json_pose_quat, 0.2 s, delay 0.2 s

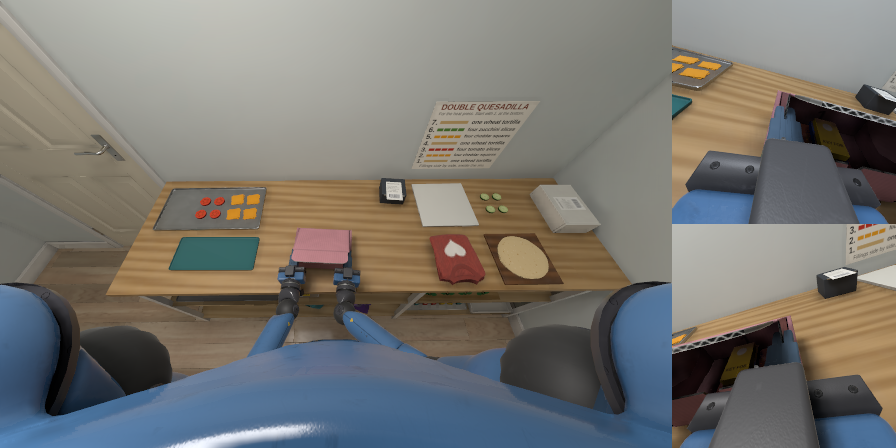R 479 -48 100, 99 -8 -7, -9 -99 -8, 2. L 488 160 100, 100 -1 -7, -1 -100 7, 2. Base. Head 0 57. Camera 100 0 909, 54 0 -84, 0 -100 0
{"right": {"position": [0.479, -0.048, 0.100], "rotation": [0.002, 0.728, -0.059, 0.683], "gripper": 0.002}, "left": {"position": [0.488, 0.160, 0.100], "rotation": [0.030, 0.730, 0.023, 0.682], "gripper": 0.002}, "base": [0.000, 0.000, 0.000], "head": [-0.002, 0.996]}

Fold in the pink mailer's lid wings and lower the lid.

{"right": {"position": [0.479, -0.049, 0.097], "rotation": [0.000, 0.725, -0.058, 0.686], "gripper": 0.000}, "left": {"position": [0.489, 0.160, 0.098], "rotation": [0.032, 0.727, 0.024, 0.685], "gripper": 0.000}}
